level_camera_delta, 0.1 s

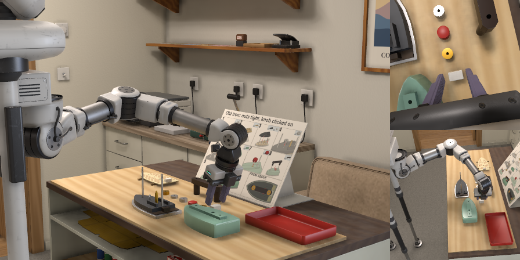R 63 526 1785, -22 93 29, 80 0 59, 44. Base. Camera 580, 0 17 99, 100 0 0

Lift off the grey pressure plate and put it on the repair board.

R489452503494500496537 B500500500
